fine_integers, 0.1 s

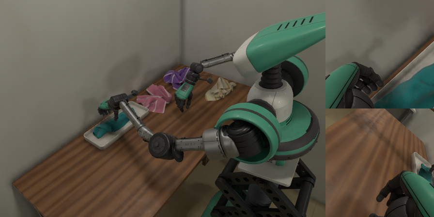R 455 -111 861, 0 -1 -100, 17 99 -1, 13, tips 15 27 124, 15 66 125, 7 44 74, -10 40 66, -21 39 60. L 748 140 862, 15 -4 -99, -96 22 -15, 50, tips 15 -14 125, 21 -78 126, 4 -79 125, -13 -80 122, -27 -84 109. Base. Camera -70 814 1708, 46 -63 -62, -83 -56 -4
45523,-11073,86120,2716,31297,-97,1307,1535,2698,12436,1509,6636,12534,657,4374,7449,-988,4027,6573,-2143,3936,5961,74821,13987,86245,-18915,23824,-1824,4989,1546,-1376,12457,2109,-7828,12568,407,-7903,12546,-1250,-7988,12157,-2748,-8350,10903,0,0,0

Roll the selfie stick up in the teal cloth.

45523,-11076,86115,2716,31300,-91,1306,1532,2648,12408,1542,6696,12545,652,4390,7459,-1001,4034,6534,-2124,3933,5977,75601,13263,85797,-19117,23653,-1807,4051,1546,-2376,12357,2110,-7328,12468,407,-7603,12446,-1252,-7913,12155,-2736,-8069,10929,-15,-2,0
